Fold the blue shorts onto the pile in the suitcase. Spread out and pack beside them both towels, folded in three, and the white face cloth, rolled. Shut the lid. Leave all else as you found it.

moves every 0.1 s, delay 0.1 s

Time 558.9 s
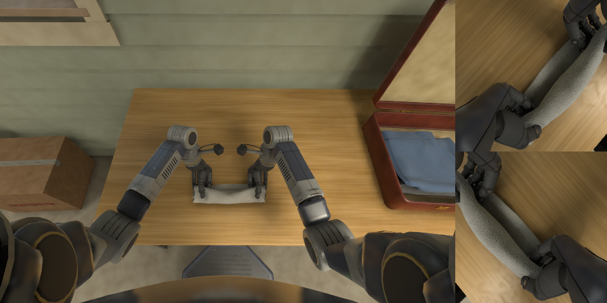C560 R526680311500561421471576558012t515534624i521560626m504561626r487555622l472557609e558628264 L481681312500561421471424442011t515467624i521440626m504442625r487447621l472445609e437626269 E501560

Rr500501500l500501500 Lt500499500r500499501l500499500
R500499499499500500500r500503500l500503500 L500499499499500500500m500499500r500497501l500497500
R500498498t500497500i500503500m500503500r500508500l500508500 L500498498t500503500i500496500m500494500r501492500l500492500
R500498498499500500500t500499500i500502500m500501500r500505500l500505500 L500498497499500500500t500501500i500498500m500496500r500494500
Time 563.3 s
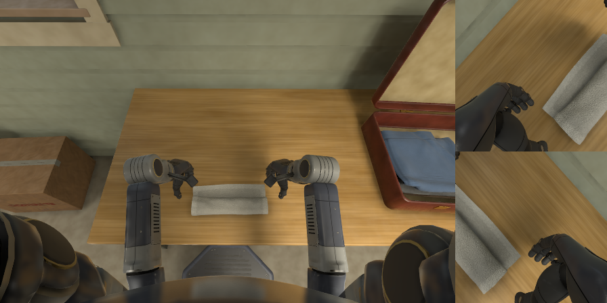C560 R541666313500597476472523593063t515508624i521586626m504586625r488586622l473590609e549629229 L467666314499597476471477407063t515492624i521414625m504414625r487413622l473411609e464627229 E501560

R493500497507500500500t500495500i500504500m500504500r500504500l500503499 L507499498508500500500t500504500i500496500m500496500r500496500l500497499
R493500498507500500500r500503500 L507500498507500500500t500503500
R495499498505500500500 L505500497505500500500
Le498499494
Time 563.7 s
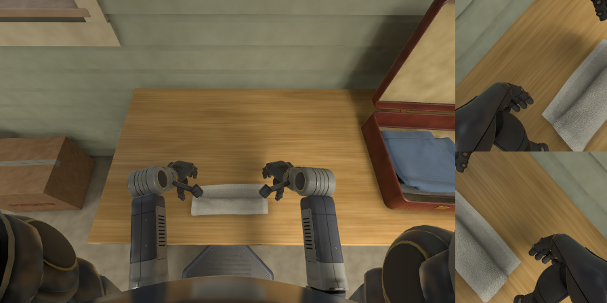C560 R538666313500599487472513595072t515503625i521590626m504590625r488591622l473592608e547626221 L470666314499599487471487405071t515496624i521410626m504410625r487409622l473407608e470623222 E501560

Le489503498
R499500499t500499500i500501500m500502500r500501500l500501499 Lt500502500i500498500m500499500r500499500l500499500e488503499
R497500499503500500500 L502500499502500500500
R495500497505500500500t500498500i500502500m500502500r500502500l500502499e493495488 L505500498505500500500t500502500i500498500m500498500r500498500l500499499
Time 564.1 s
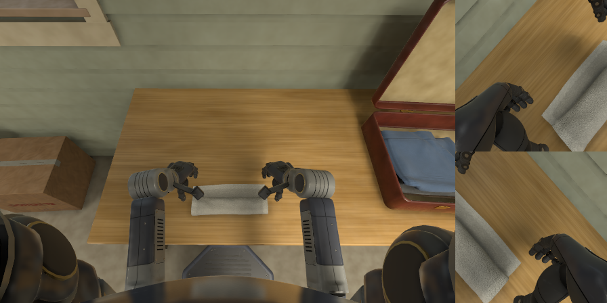C560 R538666313500599488472511595074t515503625i521591626m504591625r488591622l473591608e547626220 L470666313500599488471489405074t515498625i521409626m504409625r487409622l472406608e467623220 E501560

R495499496506500500500e492494487 L506499496506500500500
R495499497506500500500t500498500i500502500m500502500r500502500l499505498e495494487 L506499496505500500500t500502500i500499500m500498500r500498500l500497499
R494500497505500500500e497494489 L505499497505500500500i500499500e501493489
R494500497504500500500t500499500i500502500r500502500 L505500498505500500500i500498500m500498500r500498500e497494488
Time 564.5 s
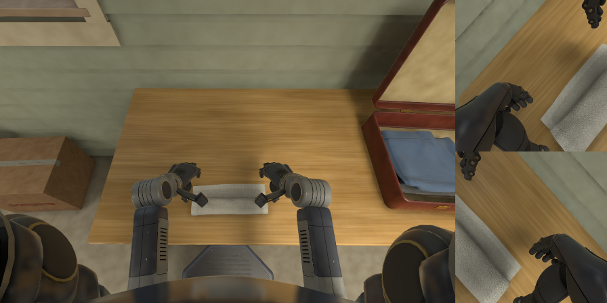C560 R535665313500600497472503596078t515500625i521593626m504593625r488593622l473592608e544623215 L473666313500600496470496405077t515500624i521407626m504407625r487407622l473407608e470620215 E501560

R495500498504500500500m500501500 L504500498504500500500
R496500498504500500500 L504500498504500500500
R497500498
hold
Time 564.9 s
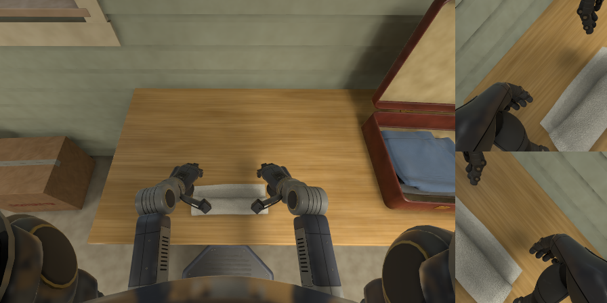C560 R533666312500600502472498596080t515500624i521594626m504594625r487595622l473592608e543621210 L475666312500600502470502404080t515500624i521406626m504406625r487405622l473405607e469618211 E501560

L500500499
hold
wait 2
R499501497t500499500l499504499 L502501497t500501500l500499500
R498502494m500501500r500501500 L503502494m500499500r500499500e496498494
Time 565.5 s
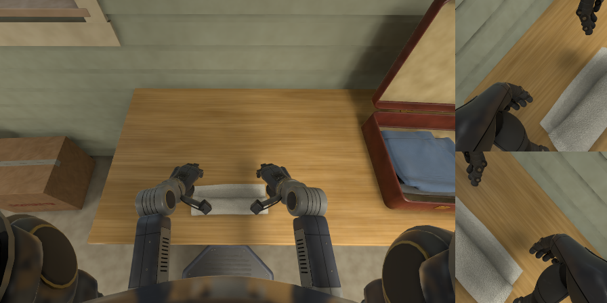C560 R533666312500600502472498596080t515500624i521594626m504594625r487595622l473592608e543621210 L475666312500600503470502404080t515500624i521406626m504406625r487405622l473405607e469617210 E501560

R497504492500499500500 L504504492
R496505491t501499500i500501500m500501500l500502499 L505505491500501500500t500501500i500499500l499498499
R496507490 L505507490
R496508490t500499500i500502500m500501500r500501500 L505508490t500501500i500498500m500499500r500499500
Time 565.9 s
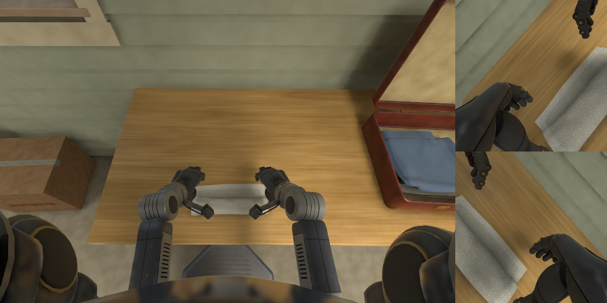C560 R532668309500600502471498596082t515498624i521595626m504595625r487596622l472596606e542618206 L477668309500600503470502405082t515502624i521405626m504405625r487404622l473406607e469615206 E501560

R495509490t500499500i500501500 L506509490i500499500l500497499
R495510491500499500500t500499500i500501500m500501500r500501500l500501500 L506510491t500501500i500499500m500498500r500499500e496496493
R495510492m500501500 L506511493500501500500m500499500r500499500l500497499e494497494
R495511493 L505511494e497497496
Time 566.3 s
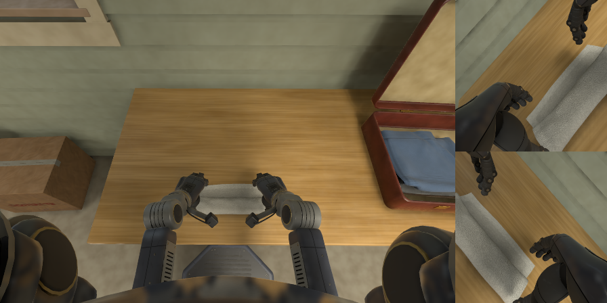C560 R529672305500600502470498595084t515497624i521597626m504596625r487597622l472598606e542616202 L479672305500600502469502405085t515503624i521403626m504403625r487403622l472403606e468613203 E501560

R495512495 L505512495
R495513496 L505512496
R496513496 L504512496
R496512497 L503513496
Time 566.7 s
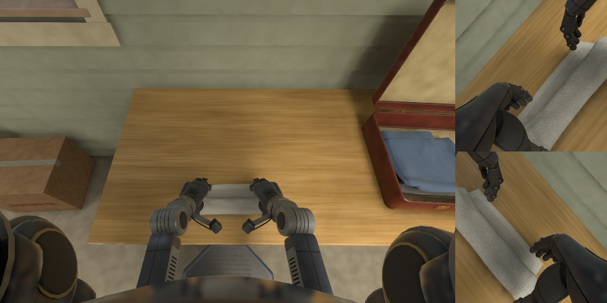C560 R527678303500600502470498595085t515497624i521597626m504597625r487597622l472597606e542615201 L481677303500600502469502405085t515503624i521403626m504403625r487403622l473403606e468612202 E501560

R497511497 L503512497
R497510498 L503511499
R497510499 L502509499
R498508500t500504500i500497500m500496500r500497500l500498501 L502507499t500496500i500504500m500504500r500504500l500502501
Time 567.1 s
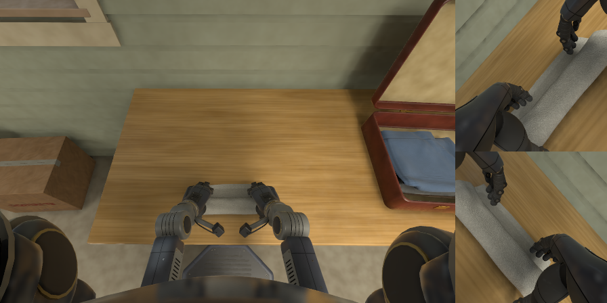C560 R526682302500600502470498595085t515497624i521597626m504597625r487597622l472597606e542615202 L483683302500600502469502405085t515503624i521403626m504403625r487403622l473403606e468613203 E501560

R499504498t500505501i500499500m500499500 L501504499t501495501i500502500m500501500
R500501497t500513501i500495501m500497500r500495500l500496502 L500502498t501487501i500506501m500503500r500505500l500504502
R500500497t500504500i500496500m500495500r500496500l500496502 L500500497t500496500i500504500m500505500r500504500
R500500497i500493499r500496500l500496502 L500499496i500505500r500505500l500504502
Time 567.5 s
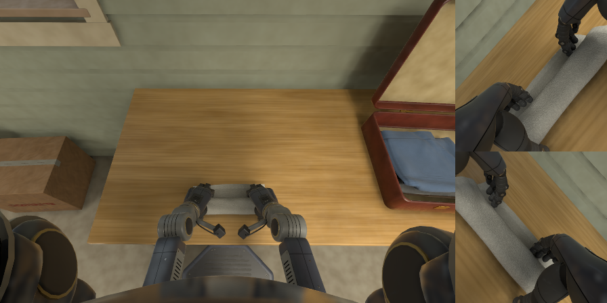C560 R526684301500600502470498595076t515503625i521594626m504594625r487593622l472594607e542615201 L483684302500600502469502405076t515497625i521407626m504405625r487407622l473406607e467613203 E501560

R500500497t500499499i500493499m500495500r500496500l500496501 L500499496t500500499i500501499m500505500r500505500l500503501
R500499496t500506500i500497500m500495500r500496500l500495501 L500500496t500494500i500506500m500505500r500505500l500504501
R500499496t500503500i500494500m500495500r500495500l500495500 L500500497t500497500i500504500m500505500r500505500l500504500
R500500497t500507500m500495500r500492500l500495500 L500500497t500493500i500508500m500505500r500505500l500506499
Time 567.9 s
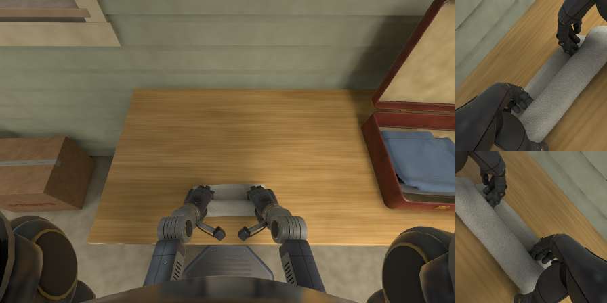C560 R526684300500600502470498595066t515506625i521586625m504588625r487588622l472588609e542614200 L483684300500600502469502405066t515493625i521412625m504412625r487413622l473413610e467612201 E501560

R500500497t500503500i500495500m500495500r500495500l500496500 L500500497t500497500i500504500m500505500r500505500l499505499
R500500497t500506500i500495500m500492500r500495500l500495500 L500500497t500494500i500507500m500509500r500505500l499505498
R500500497t500508500i500495500m500495500r500495500l500495500 L500500497t500497500m500505500r500505500l499502499
R500500497i500492500m500492500r500491500l500495500 L500500497t500493500i500508500m500508500r500505500l500504500
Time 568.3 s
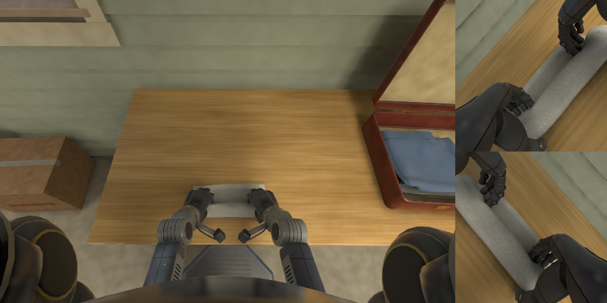C560 R526684299500600502470498595053t515512625i521580625m504581625r488581622l472582609e542614199 L483684299500600502469502405053t515488625i521419626m504420625r487420622l473421609e467611200 E501560

R500499497i500495500r500495500l500495500 L499500497t500490500r500505500l500506500
R500499497t500507500i500492500m500492500r500494500l500495500 L499500497t500489500i500506500m500505500r500509500
R499500497t500504500i500495500r500494500l500495500 L500499496t500496500i500506500m500505500r500505500l500505500
R499500497t500508500i500492500m500495500l500495500 L500499496t500495500i500506500m500506500r500505500l500505500
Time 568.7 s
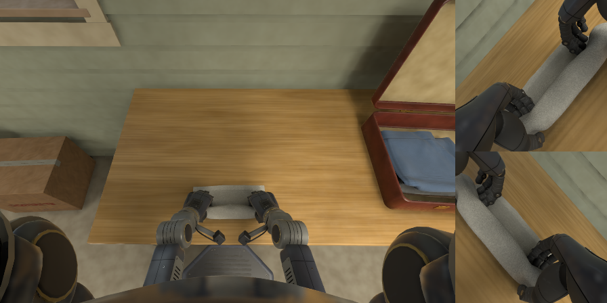C560 R526684298500600502470498595037t515520625i521573625m504572625r488573622l472575609e542613198 L483684298500600503469502405035t515478625i521427626m504427626r487427622l472427609e467610200 E501560

R500500497t500505500m500495500r500494500l500495500 L500500497t500495500i500507500m500506500r500505500l500505500
R501500497t500506500i500494500m500495500r500494500l500495500 L500500498i500507500m500506500r500505500l500505500
R500500498t500503499i500498499m500499499r500494500l500493500 L500500498t500496499i500504499m500501499r500507500l500506500
Rt501514496i499492498m500497499r500494500l501493500 Lt501485496i499509498m500504499r500507500l500506500
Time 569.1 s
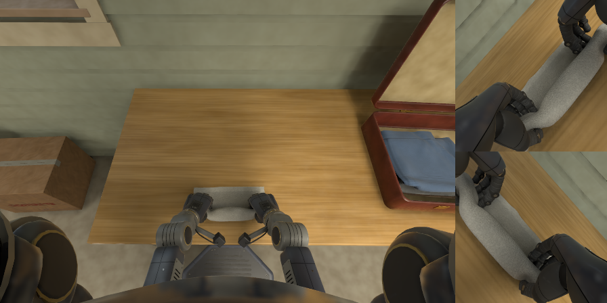C560 R526684297500600502470498595023t515527625i521565626m504565625r488565622l472569609e542612197 L483684297500600502469502405023t515472625i521435626m504434626r487434622l472433609e467609199 E501560

Rt502524492i499487496m500494498l501494500 Lt502476492i499513496m500507498r500506500l500505500
Rt502526491i499486496m500493498 Lt502478492i499512496m500507498
Rt502517493r500498500 Lt501486495i500509497r500503500l500502500
Rt501513495i500490497r500498500l500498500 Lt500492497i500507498m501503499l501502500
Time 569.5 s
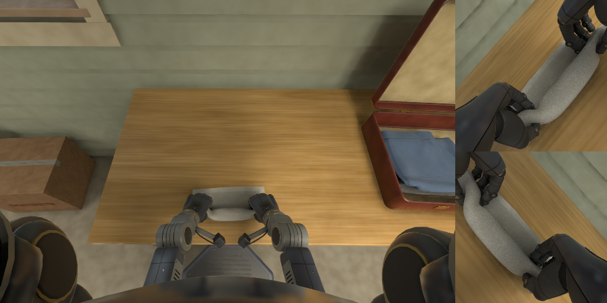C560 R525684296500600502470498595006t516539622i521560624m504561624r488559622l473561609e542612197 L483684296500600502469502405007t517461622i521440625m504438625r487441622l472439609e467609198 E501560

Rt501508497i500492498m500497500r500497500 Lt499495499i500505499m501502500
Rt500504499i500494499m500498500l500498500 Lt499498500i500504499m500502500r500501500
Rt500502500i500495499l500498500 L500501500t499500500i500504499r500501500l500501500
Rt500501500i500496499m500499500r500498499 L500501501t499500500i500503499r500502500l500501500
Rt499500500 Lt499500500m500501500l500501500
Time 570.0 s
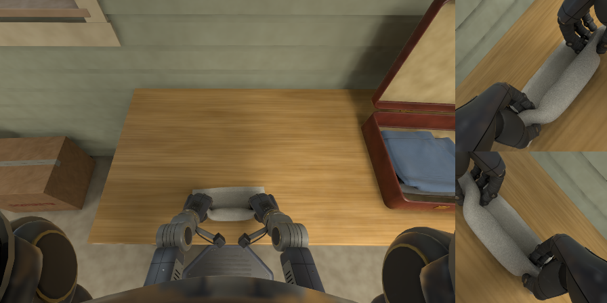C560 R526684296500600502470498595008t516537623i521561625m504560625r488556622l473558609e542612197 L483684297500600502469502405010t516464623i521440625m504439625r487444622l473442609e467609199 E501560

Rt500499500i500497499r500499500 Lt499501500i500502500
Rm500500501
Rt500499501i500498500 Lt499501500i500501500
hold
Rr500499500l500499500
Ri500497500r500498500l500498500
R500499500m500499500 L500499500
R500496500 L499496500
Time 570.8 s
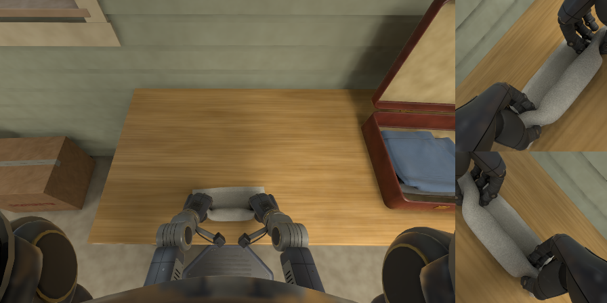C560 R526684296500600502470498595011t515534625i521560626m504560626r487554622l472556609e542612197 L483684297500600502469502405012t515467624i521440625m504440625r487445622l473442609e467609199 E501560

R500494500499500500500t500502499m500498499l500499500 L499493500499500500500
R500493501r500499500 L500492500498500500500
R501492502499500500500r500500499 L500492500498500500500t500500501m500499500r500499500
R501491501498500500500t499500500i500500499m500501500r500504500l500504500 L500492501t500501500i500499500r500497500l500497500
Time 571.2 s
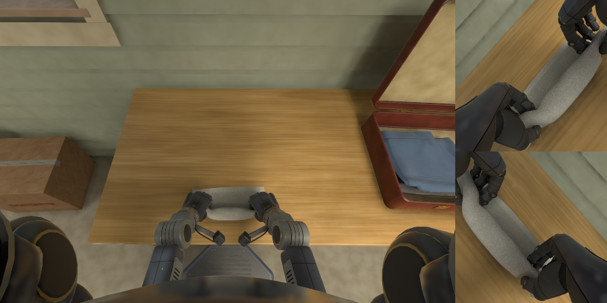C560 R526681297500600501470499595010t516533624i521559626m504559625r488553622l472555609e541612197 L483681297500600500469500405013t515467624i521440625m504439625r487445622l473442609e468609199 E501560

R500490501498500499500t499499500i500502499m500503500r500508500l499508500 L500491501498500500500t500501500m500499500r500494500l500494500e499502501
R500490501498500499500t500498500i500503499r500508500l499509500 L500490501498500500500i500499500m500499500r500494500l500494500
R500490501498500500500t500499500l500506500 L500489501498500500500
R500489501498500500500i499501500 L499489501498500500500
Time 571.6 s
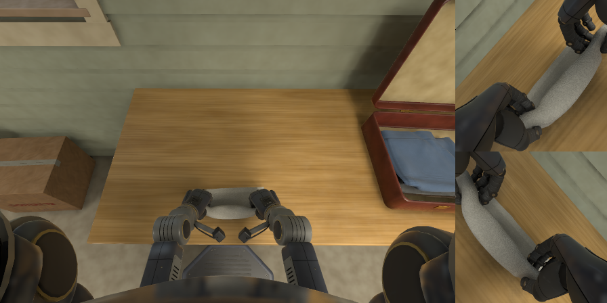C560 R526677297501600498470502595015t515531624i521562625m504562625r488561621l472564609e540612198 L483677297500600498469498405015t515469624i521438626m504438625r487438622l473436609e468609199 E501560

R500488502498500500500 L500489501498500500500
R500488502498500501500i500499500e496502505 L500488502498500500500e497504504
R500487502497500500500t500501500l500499500 L500487502497500500500t500499500m500501500e496505505
R499487502497500500500 L500487502
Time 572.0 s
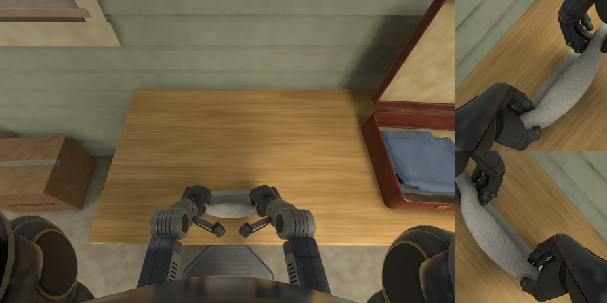C560 R526672298500600495470505595016t515531625i521562625m504562625r487562621l472565609e539613199 L483672298500600495469495405016t515469624i521438626m504438625r487438622l473436609e468610200 E501560

R500486502497500500500 L500487502496500500500
R500486502495500500500 L500485503494500500500
R500484504493500500500 L500484504493500500500
R500482504491500500500 L500482504492500500500
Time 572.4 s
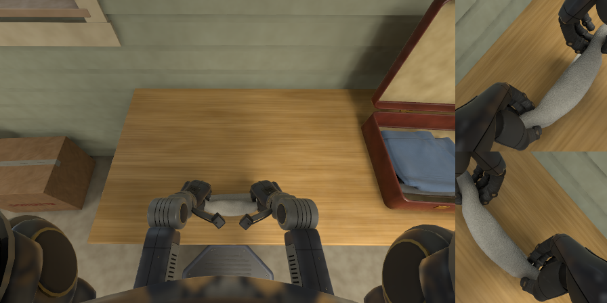C560 R526666298500599488470511595015t515532625i521562625m504562625r487562621l472564609e539616203 L483666299500599488469488406015t515468624i521438626m504439625r487438622l473436609e468613203 E501560

R500481504491500500500 L500481504491500500500
R500480505491500500500 L500480504491500500500
R500480505491500501500 L500481505491500500500
R500482505491500501500 L500482505491500499500
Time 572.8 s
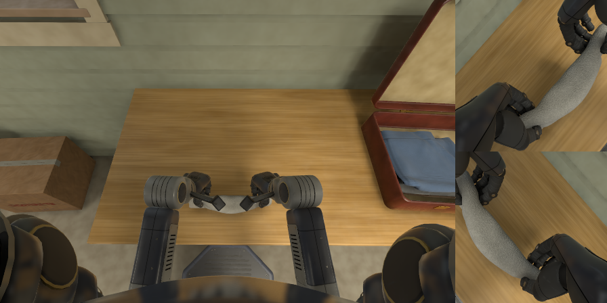C560 R526657300500597475470524592015t515532625i521562625m504562625r487562621l472564609e542623214 L483658300499597475469476408015t515468624i521438626m504439625r487438622l473436609e466620214 E501560

R500485505490499500500 L500485505490500499500
R500489506490499500500 L500488506490500500500t499499500
R500493507490500500500 L499493507490500500500
R500498508489500500500 L499499508489500499500
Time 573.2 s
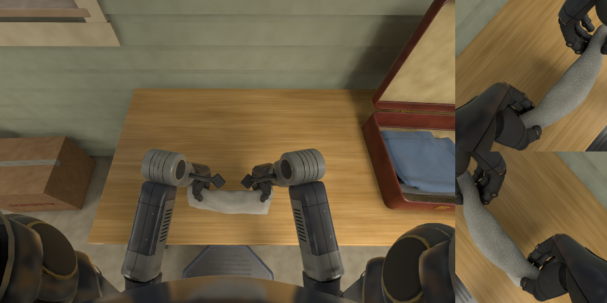C560 R526651302500592462469537588015t515532625i521562625m504562625r487562621l472564609e550629231 L483652302499592462469463412014t515468624i521438626m504439625r487438622l473436609e457628231 E501560

R500503510487500500500 L499504510487500500500t500499500
R500508513486500500500 L499507513486500500500e453497554
R501511516486500500500 L499510516486500499500e463492550
R501512517487501500500 L499512517486500499500
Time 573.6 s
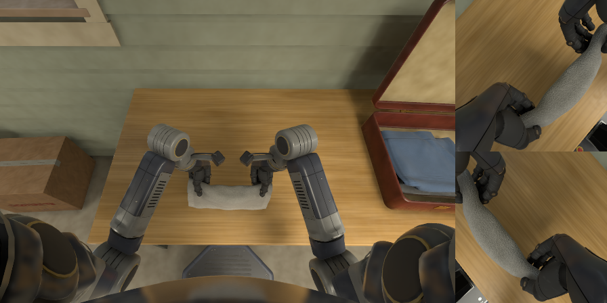C560 R526653306501583444470554579015t515532625i521562625m504562625r487562621l472564609e560630248 L482654306499583444469447421014t515468624i521438626m504439625r487438622l473436609e439630253 E501560

R500512516488501501500 L501513517488500499500i500501500
R500513515489500501500 L501513515490500499500
R501514514491500500500 L501513514491499499500
R500516514493500500500 L500515514492499500500
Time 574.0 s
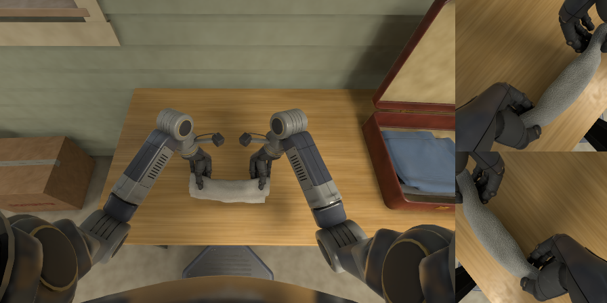C560 R526659313500571429470567567015t515532625i521562625m504562625r487562621l472564609e565627263 L482659313499571430469433433014t515467624i521438626m504439625r487438622l473436609e432625268 E501560

R500517514493500500500 L500517514493500500500t501500500
R500517513493501500500 L500517514493500500500
R500517513493501500500 L500517514493500500500i499501499
R500516512493500500500 L500516513494500499500
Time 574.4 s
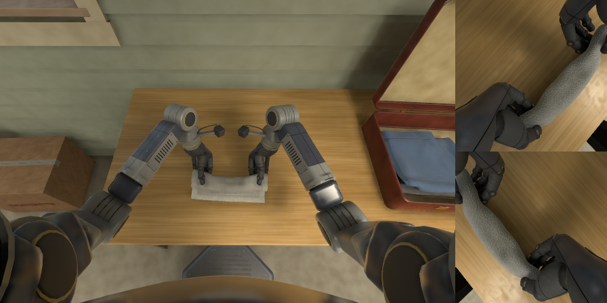C560 R526666319500562421470575559015t515532625i521562625m504562625r487562621l472564609e566624273 L482666319499562421469425442014t515468625i521439626m504439625r487438622l473436609e432622278 E501560

R500514511494500501500 L500514511494499499500
R500512510495500501500 L500512510495499500500
R500511510496500500500 L500511510496500500500
R500511510497500500500 L500511510497500500500i501500500
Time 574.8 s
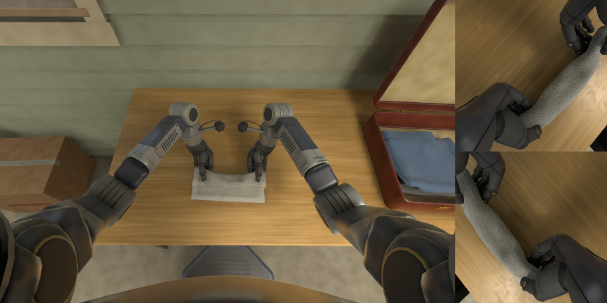C560 R526672324500554416469580551015t515532625i521562625m504562625r487562621l472564609e565620281 L482673324500554416469420449014t515468625i520439625m504439625r487438622l473436609e434618286 E501560

R500511510497500500500 L500510509497500500500
R500509509497500500500 L500509508496500500500
R500508507497500500500 L500508508496500500500
R500507506497500500500 L500507507497500500500
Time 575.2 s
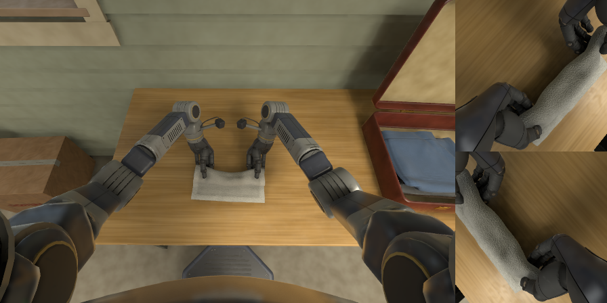C560 R527677328500549413469583546015t515532625i521562625m504562625r487562621l472564609e562615289 L482677328500548412469417454014t515468625i521439625m504439625r487438622l473436609e438613293 E501560

R500505505497500500500 L500506505498500500500
R500504504 L500504504
R500503503499501500500 L500503503499500500500
R500503503 L500503503
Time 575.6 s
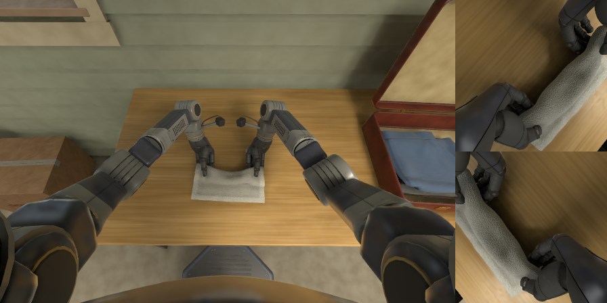C560 R526679331500545411469585543015t515532625i521562625m504562625r487562621l472564609e559611295 L482680331499545411469415457014t515468625i521439625m504439625r487438622l473436609e442610298 E501560

R500503503 L501503502
R500502502499500499500 L500502502499500500500
R500501502 L500501502
R500501501 L500501502
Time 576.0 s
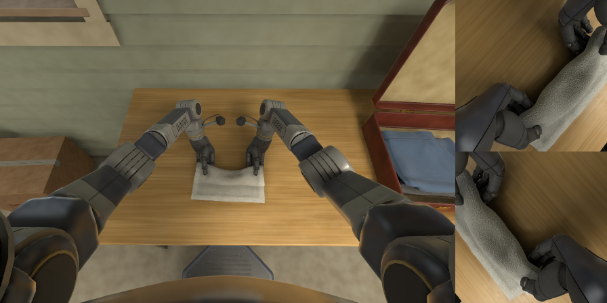C560 R526681333499544410470586542015t515532625i521562625m504561625r488562621l472564609e556607298 L482681333499544410469414459014t515468625i521439625m504439625r487438622l473436609e446607301 E501560

R501502500500500500500 L500501501500500500500
R501502500 L500501500
R501502500499500500500m499503501 L500501500t499500500m500498501r500499500
Rr500502501 L500501500499500500500
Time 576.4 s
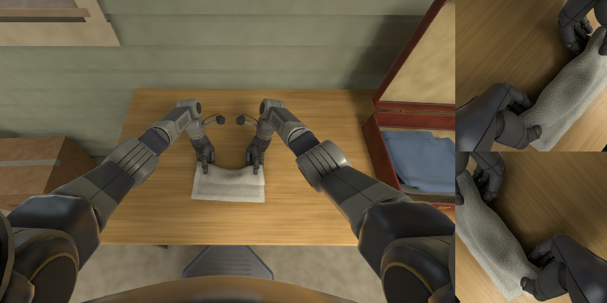C560 R526681334499544410470586542013t515532625i521562625m504559624r488560621l472564609e554605301 L482681334499544410469414459013t516468625i521439625m504440625r488439622l473436609e448605304 E501560

Rm499505502r500503501
R501501499r499504501 Lm500497500r500498500
Rm499506501
hold
Rm500506501r499504501 Lm500496501r500497501
Rt500499500i500501500m500508501r500506501l501502500 Lt500501499i500498500m500494501r500495501l500499500
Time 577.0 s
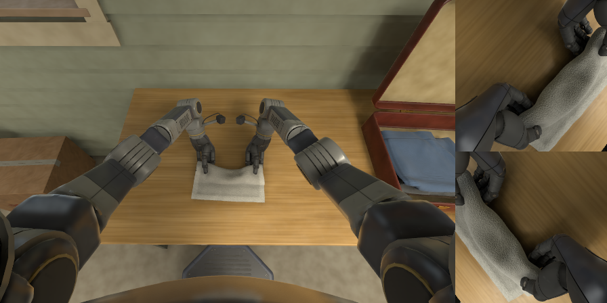C560 R526681335499543410470586542014t515532625i521562625m504559625r487561621l472564609e553604303 L483681335500543410469414459013t515468625i521439625m504440625r488439621l473436609e450604305 E501560

R501500498500500500500m500509501 L499500498500500500500
R501499497t500497500i500502500m500511501r500508501l500503500 L499498497501500500500t500503500i500497501m500491501r499493501l500497500
R501498497500500500500t500498500i500502500m500511501r499508500 L499498497l500498500
R501498497501500500500t500497500i500503500m500511501r499509500l500503500 L499497497501500500500t500504500i500497500m500492500r499492500l500497500
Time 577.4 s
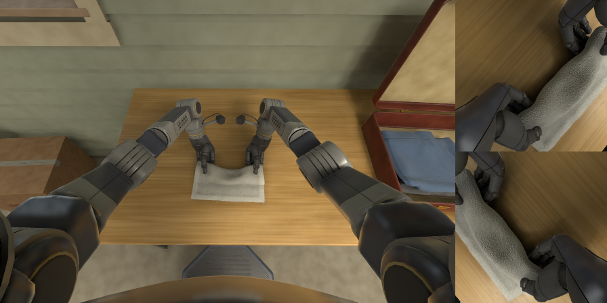C560 R526680334499544410470585542019t515530625i521563625m504564625r488564622l473566609e555605301 L482681334500545411469415458020t515470624i521436626m504435625r488436622l473434609e447606303 E501560

R501498497m500509501r499508500 L499497497
R501497496501500500500t500496500i500504500m499510501r500510501l500504500 L499497497501500500500t500504500i500496500m499493500r500492500l500496500
R501497497 L499497498501500500500r500493500
R502499497501499500500t500496500i500504500m499507500r500508500l500504500 L498498498501500500500t500503500i500497500m499495500r500493500l500496500
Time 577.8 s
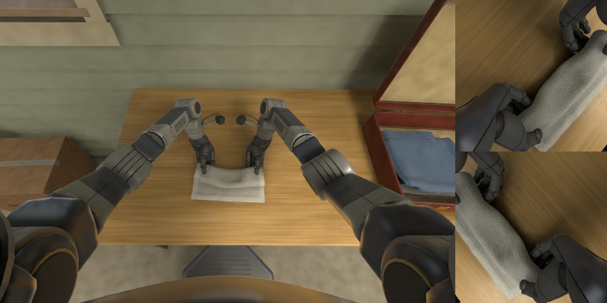C560 R527679333499546411470585544028t515527625i521567625m504572626r487571622l472570609e558609298 L482680333500546411469416456029t515474624i521432626m504428625r487429621l472430609e444608301 E501560

R502499498502499500500m500505500 L498499498502500500500m500496500
R503500498m500504500r500504500 L497499498m500498500
R505500498501500500500m500502500 L495500498501500500500r500498500
R508500498t500499500m500501500r500501501 L493500498501500501500i500499500m500501501r500500501
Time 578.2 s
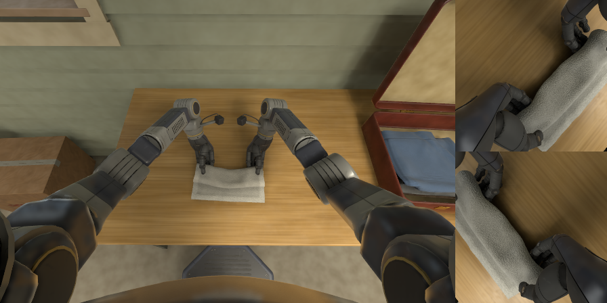C560 R527679333500548412470583546034t515524625i521571625m504575625r488575621l472573609e559610296 L481679333500548412469417454034t515476624i521430625m504425625r487425621l472427609e442609299 E501560

R510500498501501500500m500500501 L491500498501500501500m500503501r500501501
R512500498m500499501r499499500 L489499498501500500500t500501500m500503500
R513500498501500500500m500498500r499498500 L488499498m500503500r500502500
R513500498m500497500l500501500 L487499498501500500500l500499500
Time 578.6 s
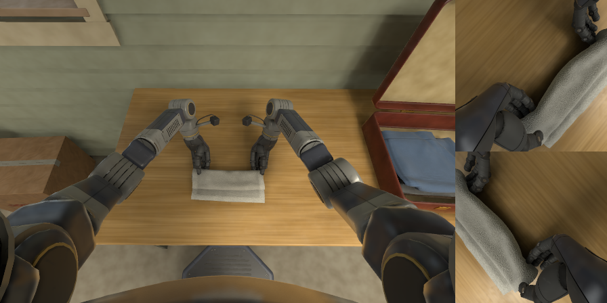C560 R532679333499550413470582548034t515523625i521571625m504574626r487574622l472573609e563612293 L477679333500550413469417453033t515477624i521429625m504428626r488426622l472427609e438611296 E501560

R513499498502500500500m500497500r500498500e510500498 L487499499502500500500m500501500r500502500e489500497
R514499498503500500500m500498500 L486499499503500500500
R516499498503500500500r500498500 L484498499503500500500
R517498498502500500500r500499500 L483498498502500500500
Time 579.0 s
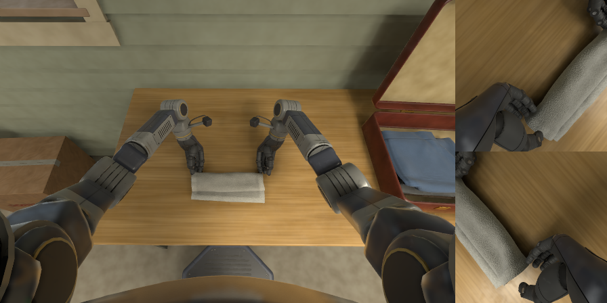C560 R539679332500553415470581551033t515523625i521571625m504572626r487572622l472574609e567614290 L470679333500553415469419450033t514477624i521429625m504429626r488428622l472426609e433612293 E501560

R516498499502500500500 L483498498502500500500
R514498499503500500500t500499500i500501500r500501500l500501500 L485498498504501500500t501501501i500499500m500499500l500499500
R511498498505500500500 L489498499505501500500
R509496498507500500500t500497500i500503500m500502500r500503500l500503500 L492496498507500500500t500503500i500497500m500497500r500497500l500497500
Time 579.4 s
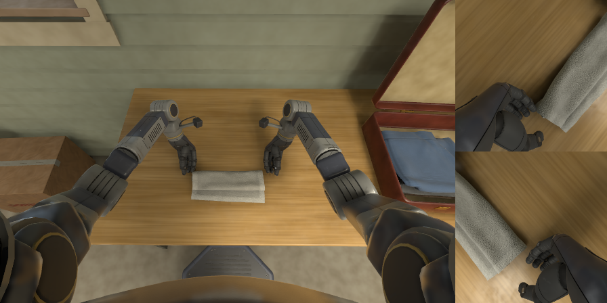C560 R545678332499557418470578555034t515522625i521571625m504572626r487572622l472574609e571616286 L464679333499558418469422446034t515478625i521428625m504428626r488428622l472426609e429614289 E501560

R507493498510500500500 L493493497510500501500l500498500
R505490497513500500500t500496500i500504500m500504500r500503500l500504500 L495490497512500501500t500504500i500496500m500496500r500496500l500496500
R504488497513499499500 L496488497513500500500t500503500
R503487497513499499500t500496500i500504500m500504500r500503500l500503500 L497488497513500500500t500504500i500497500m500496500r500497499l500496500
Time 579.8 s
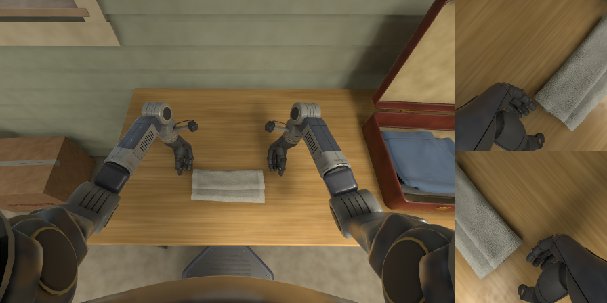C560 R547676332499569428470569566041t514519625i521575625m504575626r487575622l472578609e573620278 L462676333499569428469431434041t515481624i521425626m504425626r488424622l472422609e426618282 E501560

R502487498513500500500l500502500 L497488498513500500500
R501489497513500500500t501496500i500504500m500504500r500504500l500503500 L499489498513500500500t500504500i500496500m500497500r500496500l500497500
R499490496513500500500l500503500 L501490496513500500500
R497491495513500500500t500496500i500503500m500504500r500504500l500504500 L503491494513500500500t500504500i500496500m500497500r500496500l500496500e505509474
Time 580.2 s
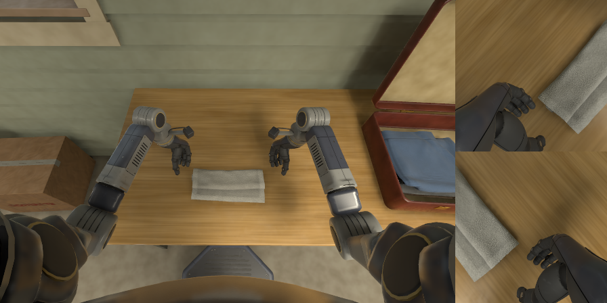C560 R548671332500582443470554579049t515515625i521579625m504579626r487579622l472581609e573624268 L461671333500582443469446422049t515485624i521421626m504421626r488421622l472419609e425623271 E501560

R495491494514500500500t500497500 L505491493514501501500l500497500e509510473
R493492492513500500500t500496500i500503500m500503500r500504500l500503500 L507492492514501501500t500504500i500497500m500496500r500497500l500497500e515511471
R492493491513500500500 L508493491513500500500
R491494492513500500500t500497500i500504500m500503500r500503500l501502500 L509494491512500500500t500503500i500497500m500496500r500497500l500497500
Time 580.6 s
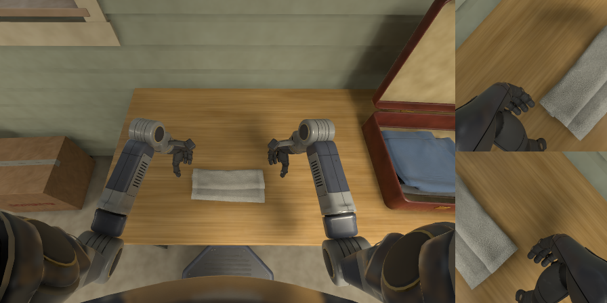C560 R545667330500593464470534589057t515511625i521583625m504583626r487584622l472586609e565629252 L464667331499593464469466411057t515490624i521417626m504417626r488417622l472414609e433628255 E501560

R491495492512500500500l501502500 L509496492512500500500
R491497492512500500500t500497500i500503500m500503500r500503500 L509497493512500500500t501503500i500497500m500497500r500497500l501499500
R492498493511500500500l500502500 L509498493511500500500l501499500
R493499494510500500500t500498500i500502500m500502500l500502500 L508499493511500500500t500502500i499498500r500498500
